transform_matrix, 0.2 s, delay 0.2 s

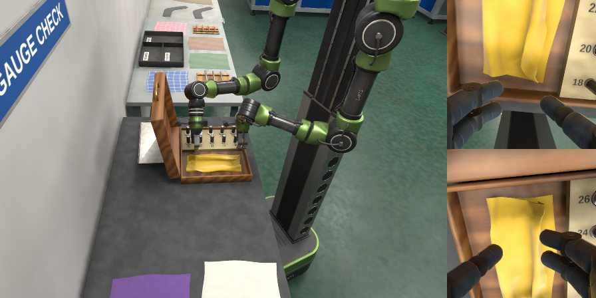R 462 -146 128, 0 0 -100, -35 -94 0, 36, tips 0 -27 145, 12 26 146, -12 26 146. L 279 -84 127, 0 -1 -100, -35 -94 1, 36, tips 0 27 146, 12 -26 146, -12 -26 147. Base. Camera 886 785 1015, -39 -64 -66, -88 46 7
right matrix: 0.936 -0.352 -0.003 0.462 -0.352 -0.936 0.000 -0.146 -0.003 0.001 -1.000 0.128; gripper: 0.036; thumb: 0.000 -0.027 0.145; index: 0.012 0.026 0.146; middle: -0.012 0.026 0.146
left matrix: 0.937 -0.348 -0.002 0.279 -0.348 -0.937 -0.011 -0.084 0.002 0.011 -1.000 0.127; gripper: 0.036; thumb: 0.000 0.027 0.146; index: 0.012 -0.026 0.146; middle: -0.012 -0.026 0.147
base: 0.000 0.000 0.000

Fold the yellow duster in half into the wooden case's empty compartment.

right matrix: 0.936 -0.352 -0.003 0.463 -0.352 -0.936 0.000 -0.164 -0.002 0.001 -1.000 0.096; thumb: 0.000 -0.028 0.146
left thumb: 0.000 0.028 0.145
